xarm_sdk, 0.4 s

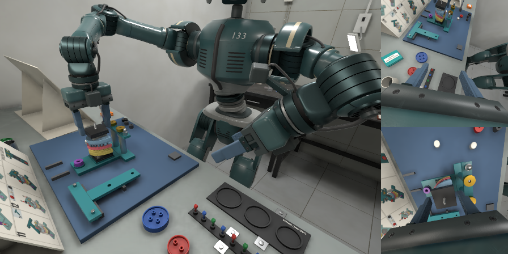R 518 -174 983, 0 0 -100, -99 12 0, 64. L 449 216 1042, 0 -70 -71, -100 0 0, 76. Base. Camera 759 342 1249, -72 -52 -46, -60 80 3
right.set_servo_cartesian([518.4, -173.9, 982.8, 179.9, -0.2, -96.8])
right.set_gripper_position(496)
left.set_servo_cartesian([448.8, 216.4, 1041.7, -179.7, -44.8, -90.3])
left.set_gripper_position(589)
base.move(0.0, 0.0, 0.0)

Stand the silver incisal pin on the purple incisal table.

right.set_servo_cartesian([490.1, -217.5, 1020.0, 179.9, -0.3, -92.9])
left.set_servo_cartesian([448.7, 216.4, 1041.8, -179.8, -44.8, -90.3])
base.move(-0.1, -0.2, 0.0)
